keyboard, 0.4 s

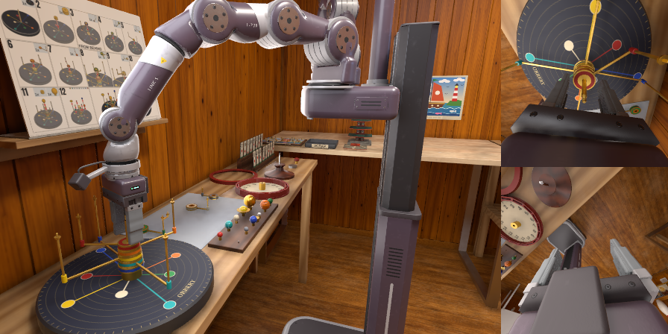R 308 129 1469, 0 100 0, 75 0 67, 94. L -256 292 603, -1 100 -1, -73 0 68, 54. Base. Camera 426, 0 24 97, 100 0 0

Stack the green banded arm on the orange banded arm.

L> r83 w1
